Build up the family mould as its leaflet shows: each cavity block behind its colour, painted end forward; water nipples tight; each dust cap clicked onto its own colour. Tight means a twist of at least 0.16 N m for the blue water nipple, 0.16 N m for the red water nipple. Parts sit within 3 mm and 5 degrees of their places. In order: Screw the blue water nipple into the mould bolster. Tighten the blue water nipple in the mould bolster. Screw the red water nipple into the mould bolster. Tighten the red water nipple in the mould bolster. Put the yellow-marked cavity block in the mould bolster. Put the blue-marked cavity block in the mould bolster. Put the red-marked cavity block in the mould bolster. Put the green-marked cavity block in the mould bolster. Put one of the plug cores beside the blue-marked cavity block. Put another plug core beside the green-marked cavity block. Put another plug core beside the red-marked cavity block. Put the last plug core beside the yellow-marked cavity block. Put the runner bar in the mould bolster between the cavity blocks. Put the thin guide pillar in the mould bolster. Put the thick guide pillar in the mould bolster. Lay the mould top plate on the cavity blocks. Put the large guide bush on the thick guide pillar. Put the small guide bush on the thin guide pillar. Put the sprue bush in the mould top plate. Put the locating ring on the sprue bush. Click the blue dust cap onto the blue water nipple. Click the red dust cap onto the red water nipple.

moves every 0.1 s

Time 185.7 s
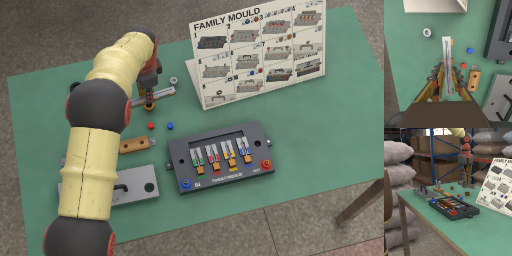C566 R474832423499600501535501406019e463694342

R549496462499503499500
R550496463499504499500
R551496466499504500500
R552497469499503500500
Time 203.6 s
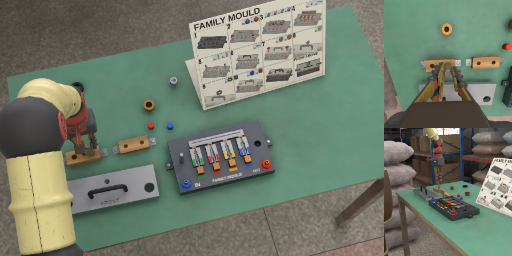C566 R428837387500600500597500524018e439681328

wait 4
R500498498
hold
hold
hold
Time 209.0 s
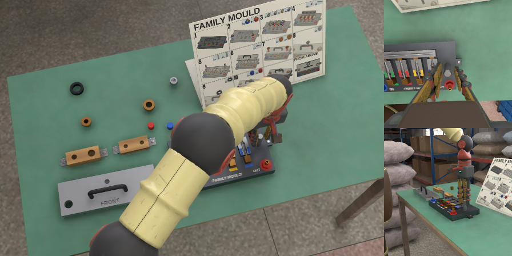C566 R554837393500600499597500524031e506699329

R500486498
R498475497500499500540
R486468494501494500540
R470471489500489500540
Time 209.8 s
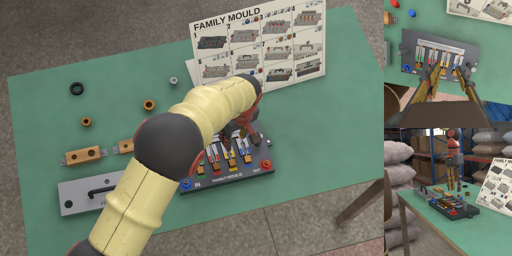C566 R534824386501600500587499549043e491681321

R446498481500479501540
R446498480500479501540
R446498480500479501540
R446499481500479501540
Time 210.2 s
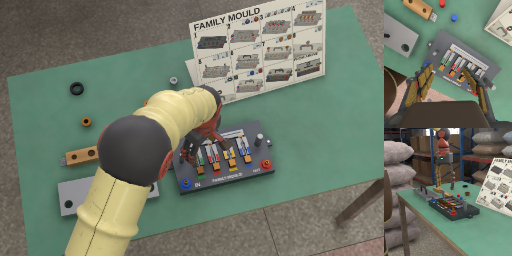C566 R507824378501600500564499577082e479674316

R446499481499479501539
R447498481499479501500
R447498481500479501500
R446499480500479501500
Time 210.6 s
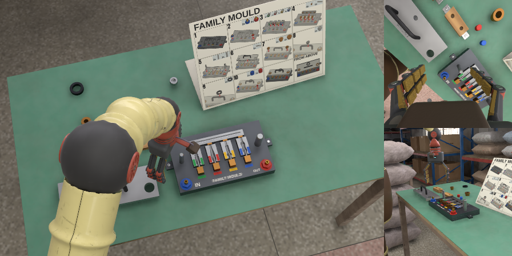C566 R487824371501600500541500591113e467669312

R446499481500479501500
R446499481500479501500
R446503481500479501500
R448508481500479501500
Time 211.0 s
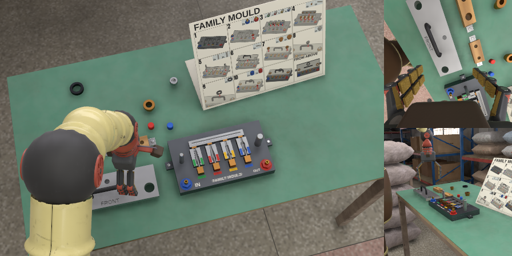C566 R460825362501600501506499600121e455666307

R453517483499481501500
R460525486499485502500
R475527492500491502500
R489522496500496502500
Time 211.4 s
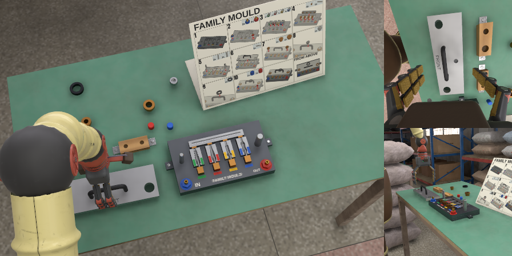C566 R443835357501600500483500599121e447671312

R497512498
R500503499
hold
hold
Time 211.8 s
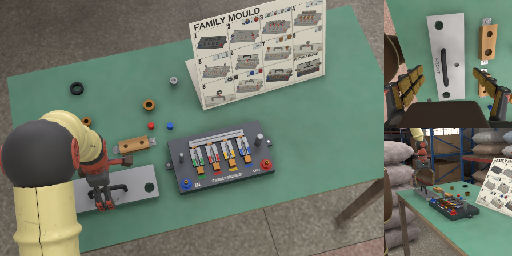C566 R443838357500600500482500598121e447673314

R500508501500498500500
R500518502500497500500
R500523502
R500522501501499500500
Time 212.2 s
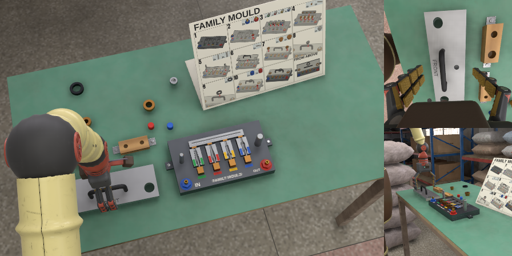C566 R443845358500600499480501598121e446678320

R500520498
R500517498
R500510499
hold
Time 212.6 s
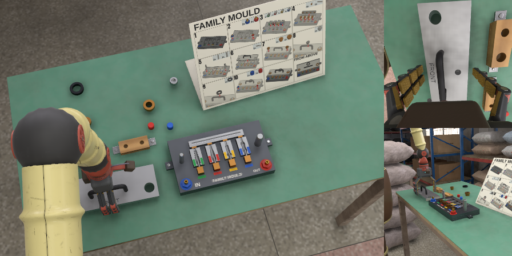C566 R443852358500600500479500598121e446684325

hold
R500498498500500500468
hold
hold
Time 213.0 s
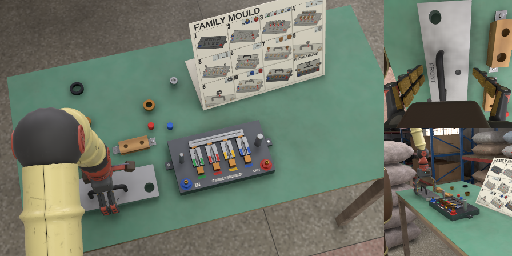C566 R443853358500600500479500598121e446684325

hold
hold
hold
hold
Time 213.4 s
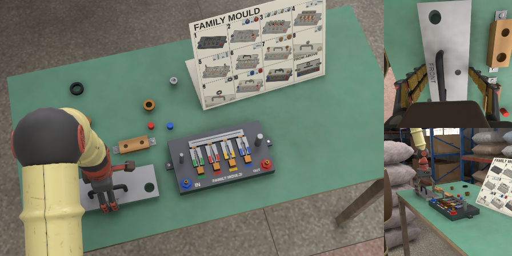C566 R443853358500600500479500598100e446684325

hold
hold
hold
hold
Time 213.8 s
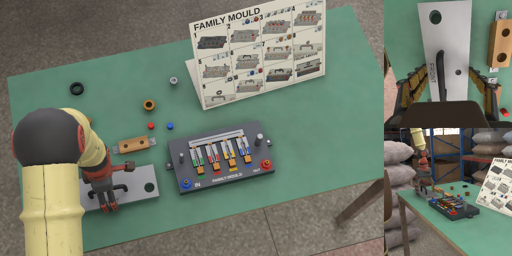C566 R443853358500600500479500598099e446684325

hold
R500486499
R502473500
R507455503
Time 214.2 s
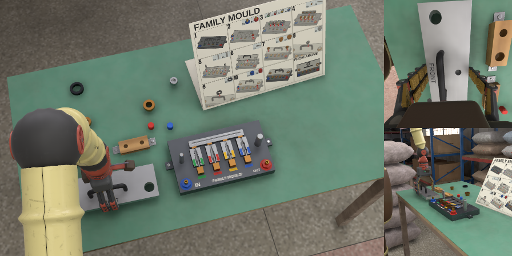C566 R443849358500600500479500598099e446681322

R513441505
R523443510
R534453515
R543467519500499500500
